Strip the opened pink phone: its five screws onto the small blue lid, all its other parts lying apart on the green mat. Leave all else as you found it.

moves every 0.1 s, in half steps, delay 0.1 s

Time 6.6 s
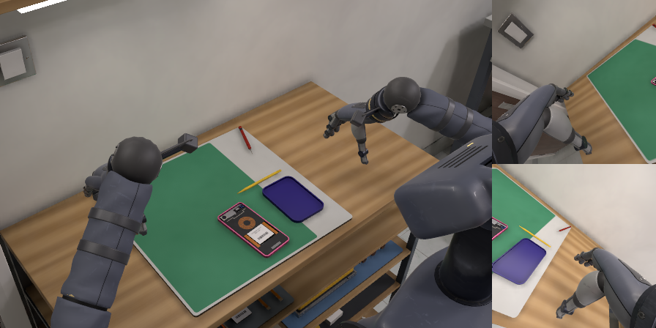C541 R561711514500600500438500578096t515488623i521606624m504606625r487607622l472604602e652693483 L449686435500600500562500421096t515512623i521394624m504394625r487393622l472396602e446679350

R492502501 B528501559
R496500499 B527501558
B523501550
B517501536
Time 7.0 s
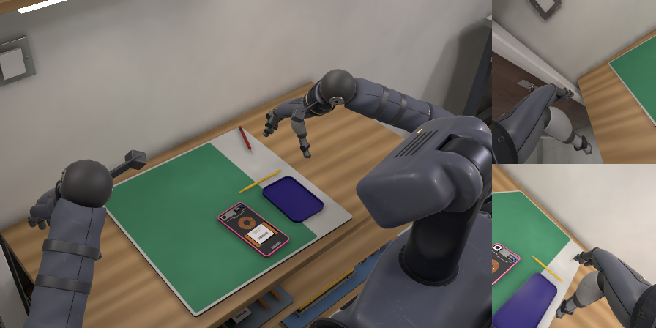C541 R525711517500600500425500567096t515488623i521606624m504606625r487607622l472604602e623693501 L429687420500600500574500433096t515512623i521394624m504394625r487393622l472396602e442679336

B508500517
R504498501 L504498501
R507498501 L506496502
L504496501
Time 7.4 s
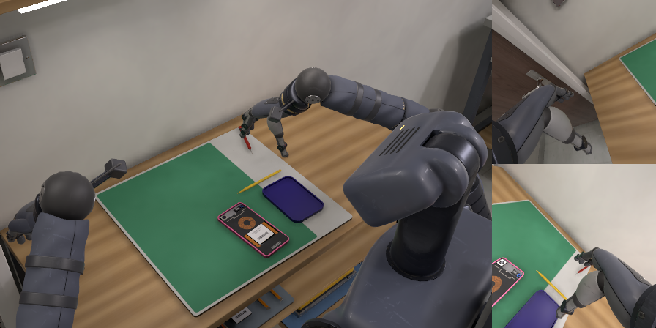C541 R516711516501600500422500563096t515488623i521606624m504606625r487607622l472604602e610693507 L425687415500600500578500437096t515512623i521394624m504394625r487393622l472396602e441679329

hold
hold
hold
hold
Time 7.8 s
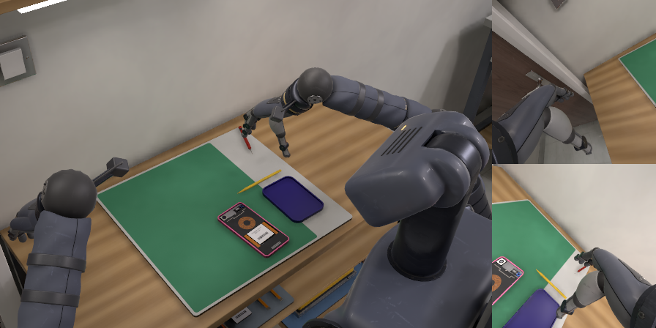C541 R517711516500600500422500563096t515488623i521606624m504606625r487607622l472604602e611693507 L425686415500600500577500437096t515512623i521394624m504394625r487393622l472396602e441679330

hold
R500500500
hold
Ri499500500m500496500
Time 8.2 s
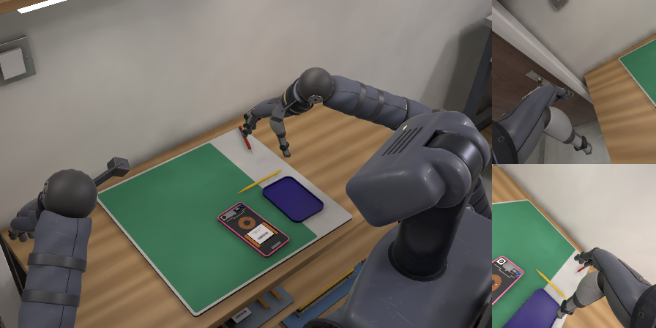C541 R517711516500600500422500563096t515488623i521606624m504606625r487607622l472604602e611693507 L425686415500600500577500437096t515512623i521394624m504394625r487393622l472396602e441679330

Ri497500500m500476497r500484501l500495502
Ri496500500m501449480r500456492l502471507
Ri495500500m502445456r502438465l506442491
Rm502465456r503452448l507441463
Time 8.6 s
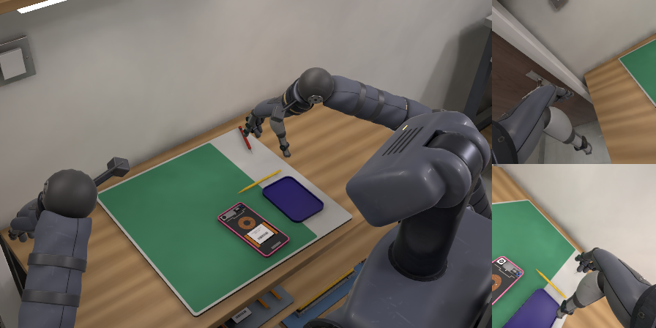C541 R517711516500600500422500563083t515488623i518605624m505567615r487575619l473586608e611693507 L425686415500600500577500437096t515512623i521394624m504394625r487393622l472396602e441679330

Rm501487473r502478457l505467455
Rl501493468
Rm500499495r500500495l500501489
Rr500500498
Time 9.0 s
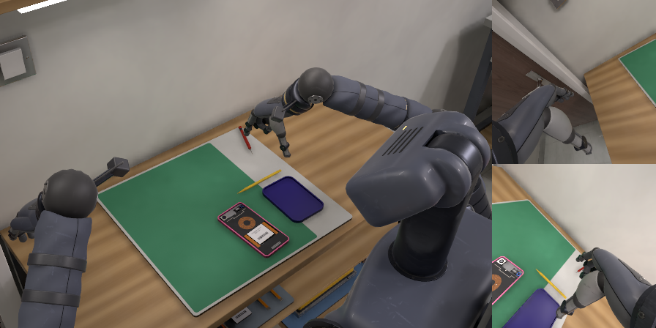C541 R517711516500600500422500563072t515488623i515605624m506543578r490540570l478539564e611693507 L425686415500600500577500437096t515512623i521394624m504394625r487393622l472396602e441679330

Rr500500498l500500498
Rr500500498l500500498
Rr500500498 Li499500500m500513500r500505501
Rl501500498 Li497500500m500539491r500528499l501515506
Rr500501499 Li495500500m501556468r501560478l505546502
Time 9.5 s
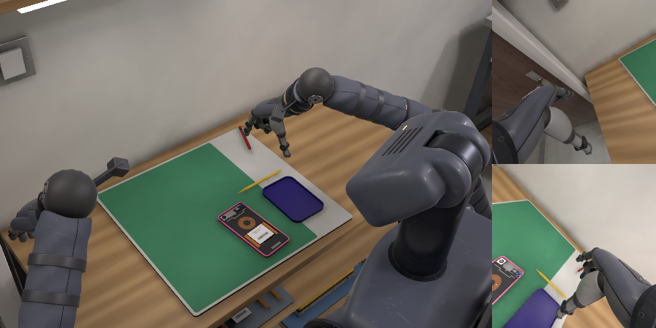C541 R517711516500600500422500563072t515488623i515605624m506544574r490540567l478539561e611693507 L425686415500600500577500437096t515512623i521394624m504396625r488394622l472396602e441679330

Li495500500m502547454r502559452l507563478
Lm502523460r504535447l506548454
Lr502508466l504519457
Lm501501492l500501478
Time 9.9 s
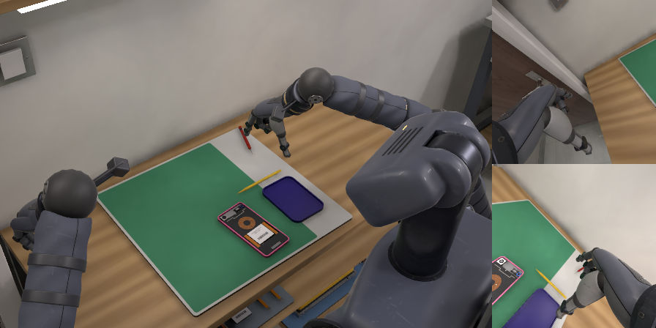C541 R517711516500600500422500563072t515488623i515605624m506544574r490540566l479539560e611693507 L425686415500600500577500437072t515512623i515395624m506456582r490460579l478460584e441679330

Ll501500496
Lm500500499r500500499l500500498
hold
hold
R498502509502516501500t500505502i500490502 L519494508504508498500t500495502i500510502
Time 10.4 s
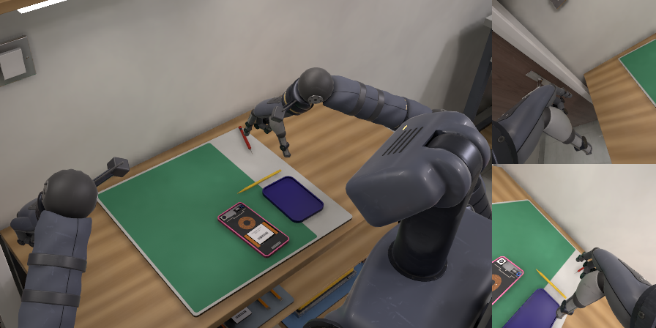C541 R517711516500600500422500563072t515488623i515605624m506544574r490540566l479539560e611693507 L425686415500600500577500437072t515512623i515395624m506456574r490460566l478461561e441679330

R496506515500532503500t500512501i500483498 L538486516508514496500t500488501i500517498
R496506517500538503500t500511501i500484497 L546484520511516496500t500489501i500516497
R495506519500538503500t500511499i500487489 L546486520512518495500t500489499i500513489
R495506519500536503500t500510494i501488484 L544486519511518493500t500490494i501512484
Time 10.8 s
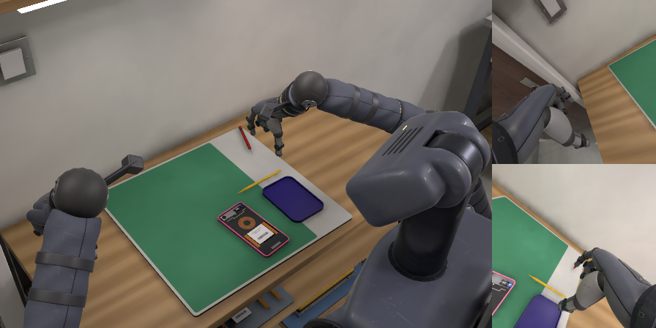C541 R516712519499600501439499579052t515499624i515587622m506544574r490540566l479539560e608694507 L433684419503600506571503429052t515501624i515413622m506456574r490460566l478461560e441680331

R496506517500536503500t500512487i501489487 L544484519511518493500t500488487i501511487
R497506519502538504500t500512484i501490493 L544484519512518495500t500488484i501510493
R495506519503538503500t500510488i501491499 L546484517511518496500t501489488i501509499
R495506519502538501500t501512493i500495500e471496504 L544484519511516496500t501488493i501505500
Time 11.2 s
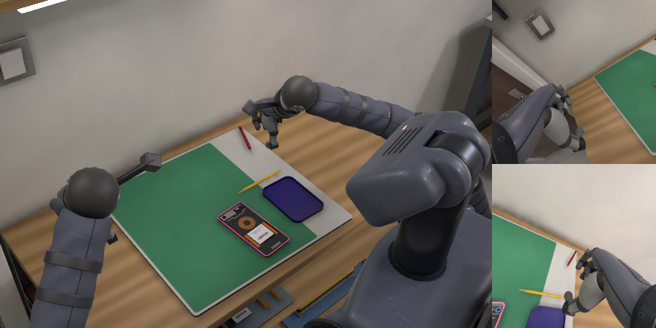C541 R515713524496600502463497593029t516514611i516573608m506544574r490540566l479539560e602696508 L443680423508599514561506421029t516486611i516427608m506456574r490460566l478461560e441681332

R494508516500536503500t501510497i500495500e476480506 L543486520511516493500t501490497i500505500
R496506517500536503500t501509499i500498500e481472507 L546486520511518493500t500497499i500503500
R496506517500538503500t500501499i501495498m500500499r500500499l500500499e478468508 L544484519511518496500t501500500
R496506517500538503500t500497500i500497500m501500500r500500499l500499500e476472506 L544486519511518496500t500501500
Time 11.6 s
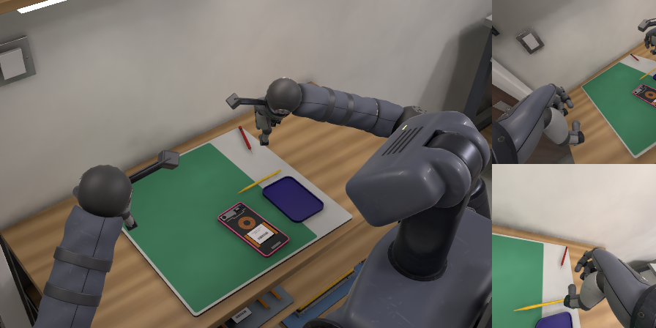C541 R514715528495600503491496599015t517526606i517568608m506543574r490540566l479539560e597693509 L453677428514597520550511414017t517476606i517433608m506456574r490460566l478461560e441682335

R495506519500536503500t501500500m500500501r500499500l500500501e475472505 L544486519512516495500t500497500
R495506519500536503500t501503501m500500501r500500501l500500501e471470504 L542486519511516493500t499499500i500501500l500500499
R496506517500538503500e469470503 L536488517509514495500t500495499i501505498m500500498r500500498l501499498
R496506517502538504500t500503499i501496499m500500499r500501500l500500499e467470502 L530490514508512496500t500499500i500501500m499500500r499500500l501500499
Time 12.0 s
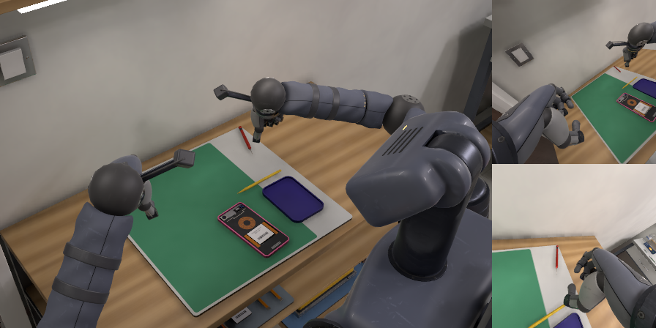C541 R513716532494600505519496598013t517526607i517565608m506543575r490540566l479539560e591686510 L463674432520594526540516410015t517475606i517434608m506456574r490460566l478461560e441684338

R494506516500536503500t501509496i502490495m500500497r500500497l500500497e473470501 L524492509505508497500t501495498i501504498m500500499r500500499l500500499
R495506519500536503500t500502499i500498499m500500499r500500499l500500499e472470500 L512496505501504498500t500500501i499497501m500500501r500500501l500500501
R495504519502536501500t500500501i499504501m500500501l500500501e466474498
R496504517502538501500r500500501e464474496 Lt500501501m500500501
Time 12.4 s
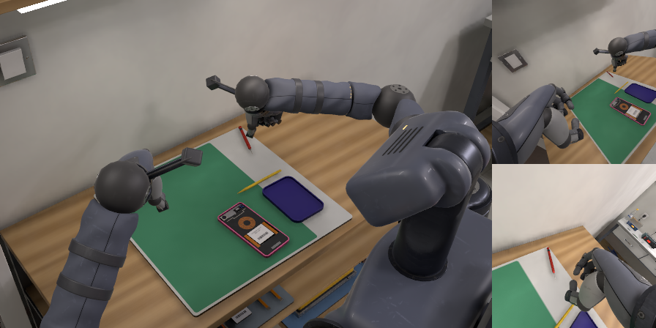C541 R512718536493599508546496589005t518532605i518560605m506543573r490540565l478539558e585680510 L467672434523593528535519408011t517472606i518435607m506456573r490460565l479461559e441684341

R494506516500538503500t500498501r500500501e467470496 Li500499500
R495506519502536504500e467470493 Le500502503
R495506519502536504500e465470492 Le500498500
R496506517500536503500e464474491
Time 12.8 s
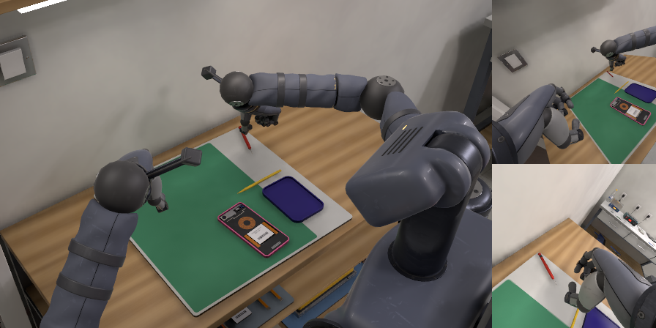C541 R511719540494599511569497572010t518529606i518565607m506543574r490540566l478539560e577674509 L467672434523593528535518408012t517472606i517433608m506456574r490460566l479461560e441684341

R494506516500538503500e461478488
R494508516500538503500e457474486
R496510515500536503500e460478485
R497508513500536503500e462480484
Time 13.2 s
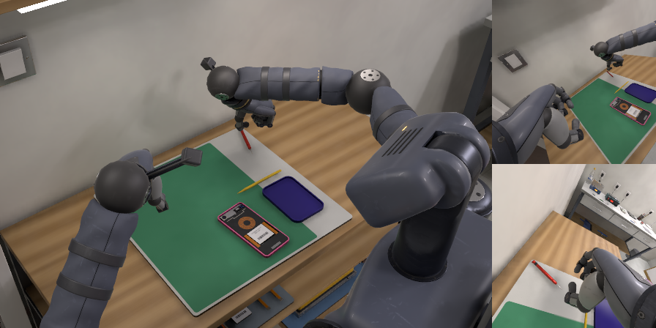C541 R510721544495599513587498550010t518529606i518565607m506543574r490540566l478539560e568668507 L467673434523593528535518408012t517472606i517433607m506456574r490460566l479461560e441684341

R497514510502534504500e462484484
R497534513500526503500e465506486
R496554515500514500500e471524489
R497560510500504500500
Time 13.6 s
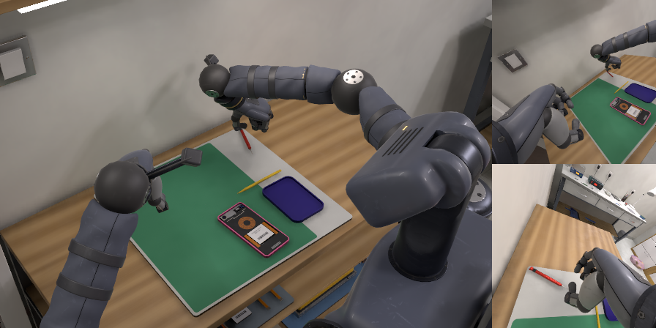C541 R509726547496599514596500529010t518529606i518565607m506543574r490540566l478539560e560666503 L467672434523593528535519408012t517472606i517433607m506456574r490460566l479461560e441684341

R499552504
R503528500
R501508498
hold
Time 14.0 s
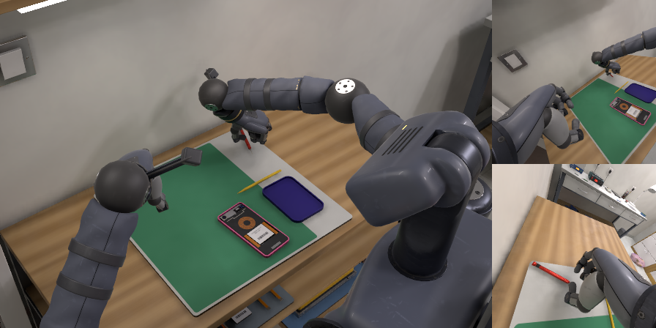C541 R509735548496599514596500529010t518529606i518565607m506543574r490540566l478539560e558671503 L467672434523593528535518408012t517472606i517433607m506456574r490460566l479461560e441684341

hold
hold
R500516500
R503530500500502500500
R503532500
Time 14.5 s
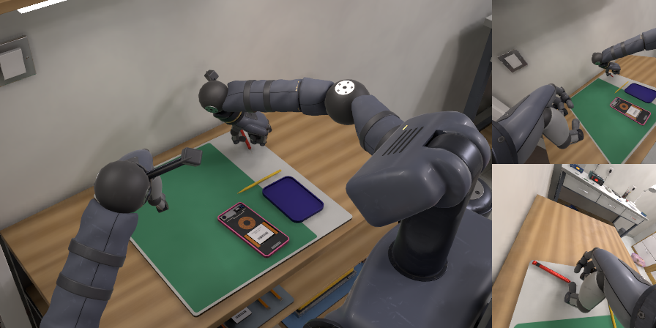C541 R509738548496599514596500529010t518529606i518565607m506543574r490540566l478539560e557672503 L467672434523593528535518408012t517472606i517433607m506456574r490460566l479461560e441684341

R500524500
R500518500
R501512498
hold
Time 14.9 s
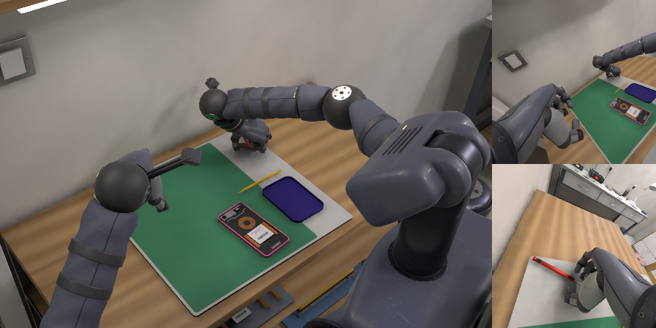C541 R509743548496599514596500528010t518529606i518565607m506543574r490540566l478539560e557675502 L467672434523593528535518408012t517472606i517433607m506456574r490460566l479461560e441684341

R500502500
hold
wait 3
R500502500
hold
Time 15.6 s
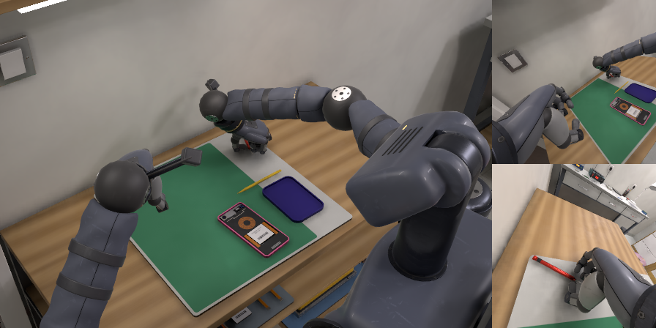C541 R509743548496599514596500528010t518529606i518565607m506543574r490540566l478539560e557676502 L467672434523593528535518408012t517472606i517433607m506456574r490460566l479461560e441684341

R500504500
hold
R500502500
R500502500
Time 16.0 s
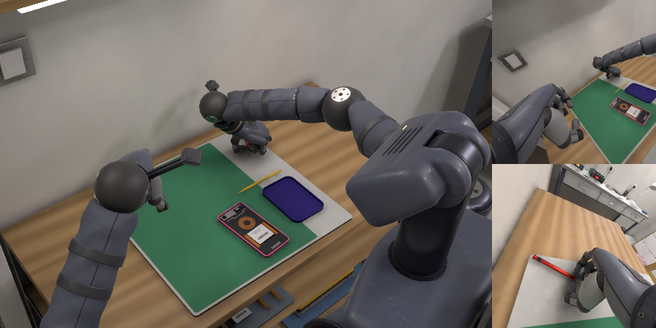C541 R509744548496599514596500528010t518529606i518565607m506543574r490540566l478539560e556676502 L467672434523593528535518408012t517472606i517433607m506456574r490460566l479461560e441684341

hold
R500502500
R500502500
R501504498
hold
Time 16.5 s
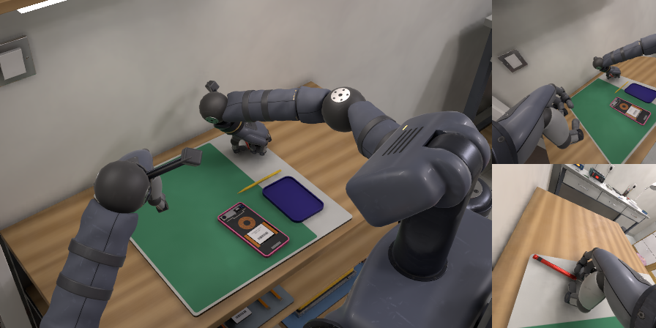C541 R509745548496599514596500528010t518529606i518565607m506543574r490540566l478539560e556676502 L467672434523593528535518408012t517472606i517433607m506456574r490460566l479461560e441684341

R500506500
R500500500t499500501i500500501
hold
hold
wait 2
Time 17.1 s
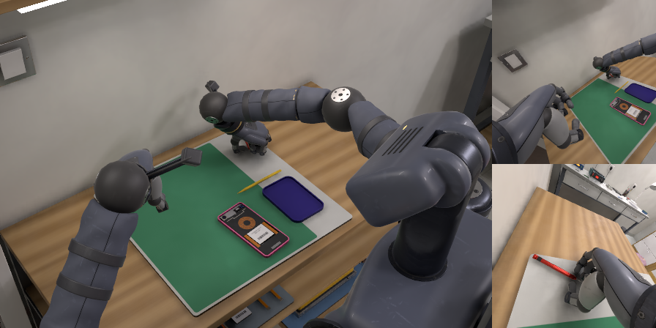C541 R509744548496599514596500528010t517529607i518565608m506543574r490540566l478539560e556676502 L467672434523593528535518408012t517472606i517433607m506456574r490460566l479461560e441684340

hold
Rt500505500i501495500
hold
Ri500495500
Ri500495500
Ri500495500
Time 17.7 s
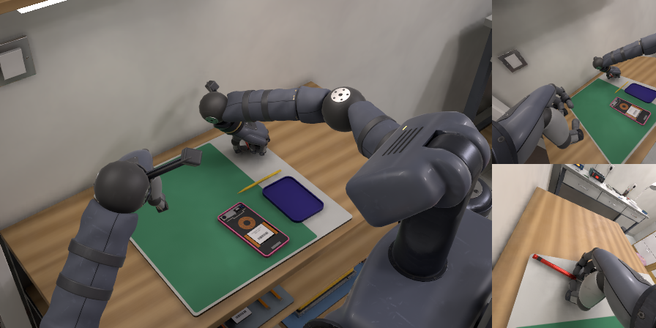C541 R509744548496599514596500528004t518533607i518560608m506543574r490540566l478539560e556676502 L467672434523593528535518408012t517472606i517433607m506456574r490460566l479461560e441684340

Rt500502500i501495500
Rt500503500i501495500
Rt500503500i501495500
Rt500499499i500499499
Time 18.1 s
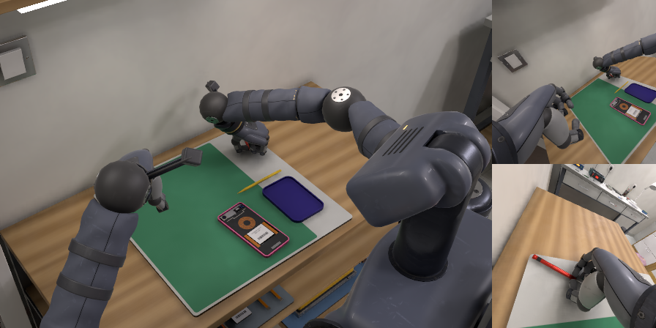C541 R509744548496599514596500528000t518535607i519555609m506543574r490540566l478539560e556676502 L467672434523593528535519408012t517472606i517433607m506456574r490460566l479461560e441684341

Rt500501498i500498498m500500499r500500499l501500499
Rt501504497i501496496m500500497r500500497l501500497
Rt501506497i501495497
Rm500500497r500500497l501500497
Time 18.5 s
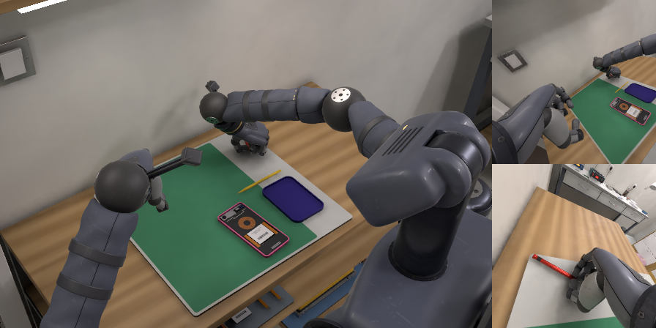C541 R509745548496599514596500528000t518535605i519554607m506543572r490540564l479539558e556676502 L467673434523593528535518408012t517472606i517433607m506456574r490460566l479461560e441684341

Rt500503499i500496499m500500497r500500497l501501497
Rt500501500i500498500m500500497
Rm500500497r500501497l500500498
Rm500500497l500501498
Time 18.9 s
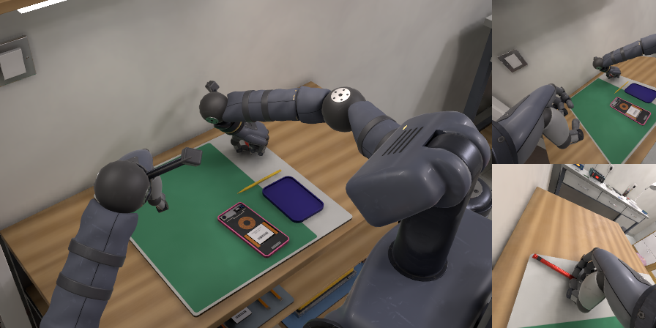C541 R509745548496599514596500528000t518535606i519554608m506543569r490540561l479540555e556676502 L467672434523593528535518408012t517472606i517433607m506456574r490460566l479461560e441684341

Rm500501498
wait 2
Rt501504498i501496498r500501500
Rt501506497i501494497m500500499r499501499l500500499
R500498500t501507497m500500498r499501498
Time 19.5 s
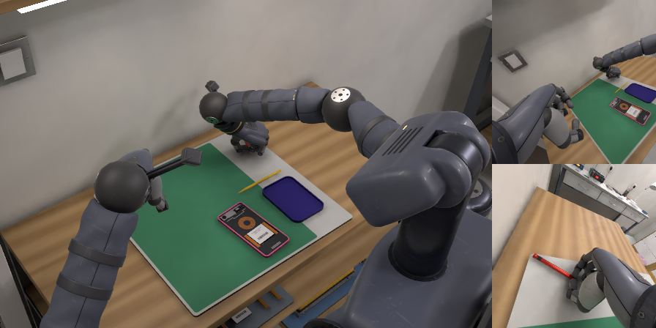C541 R509745548496599514596500528000t518535606i519554608m507544566r490541559l479541553e556676502 L467672434523593528535518408012t517472606i517433607m506456574r490460566l479461560e441684341

R500496500i501494497m500500497l500501498
R500492500i501494497m500501498r500501498
R500488500
R500482500r500501499
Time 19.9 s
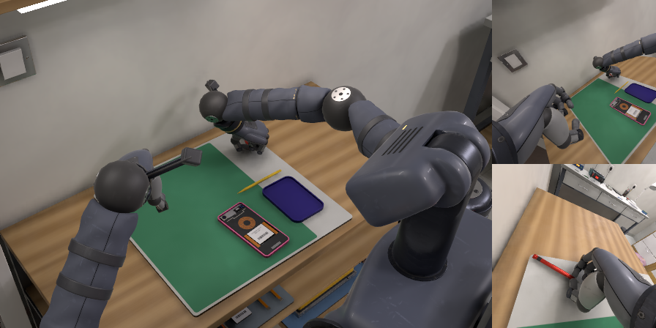C541 R509743548496599514596500528000t518536606i519553608m507545563r490542557l478542551e556676502 L467673434523593528535518408012t517472606i517433607m506456574r490460566l479461560e441684341

R501476498
R501468498
R500466500
R502478501
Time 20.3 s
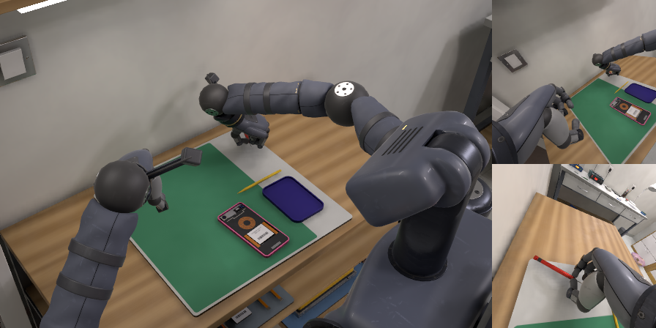C541 R509738548496599514596500528000t518536606i519553608m507545563r490543556l478542551e557673503 L467672434523593528535518408012t517472606i517433607m506456574r490460566l479461560e441684341

R502492501
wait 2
Rm500500499l501498502
hold
Rl501498502
Rl501498502
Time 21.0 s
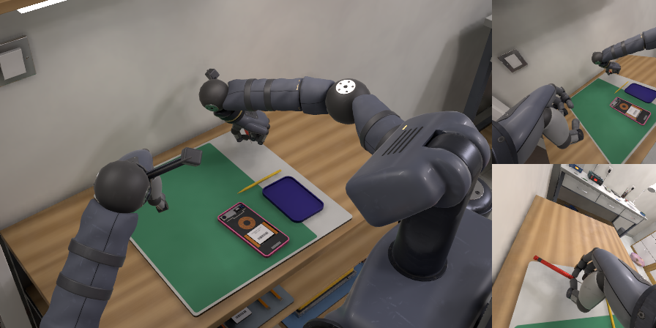C541 R509736548496599514596500528000t518536606i519553608m507545563r490543556l479540553e558672503 L467672434523593528535518408012t517472606i517433607m506456574r490460566l479461560e441684341

hold
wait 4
R492478475502488510500
R487458450505476519500
R487448440505470522500
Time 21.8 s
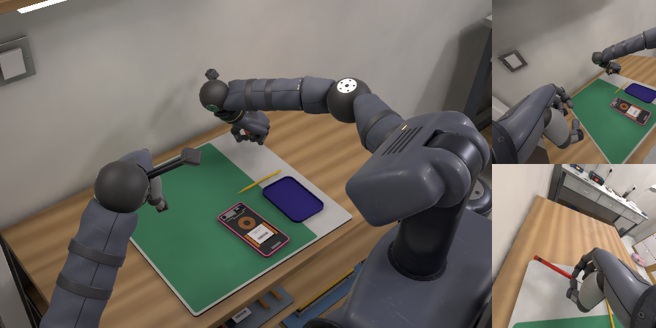C541 R508734546493599515595502531000t518536606i519553608m507545562r490543556l479538554e560670504 L466673434523593528535518408012t517472606i517433607m506456574r490460566l479461560e441684340

R487452440504470524500
R485462443504470524500
R485472443503470521500
R483480445503470521500
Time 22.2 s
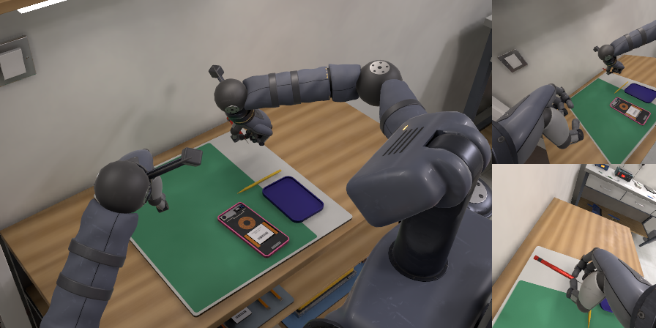C541 R504724533472595515584516552000t518536606i519553608m507545562r490543556l479538554e574663508 L467672434523593528535518408012t517472606i517433607m506456574r490460566l479461560e441684340

R485488443503472521500
R486494444505472522500
R485494446504470524500
R483496445502470523500
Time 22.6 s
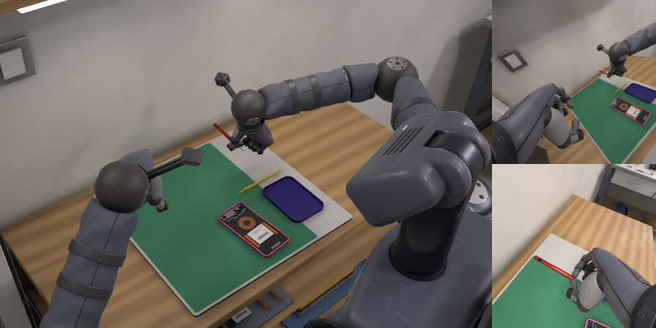C541 R500721521455589510567526569000t518536606i519553608m507545562r490543556l479538554e583662510 L467672434523593528535518408012t517472606i517433607m506456574r490460566l479461560e441684340

R483496445505470522500
R485496446505470522500
R485494446505470522500
R485496446505470522500
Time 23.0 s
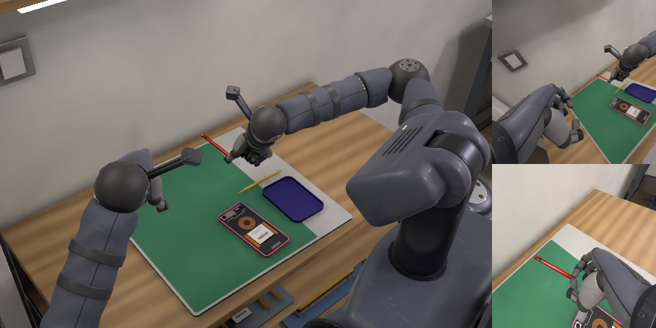C541 R496720508439579500544533583000t518536606i519553608m507545562r490543556l479538554e589664510 L467673434523593528535518408012t517472606i517433607m506456574r490460566l479461560e441684341

R483496445502470523500e520506501
R482496446502472523500
R482494446505472522500
R485496446505470522500
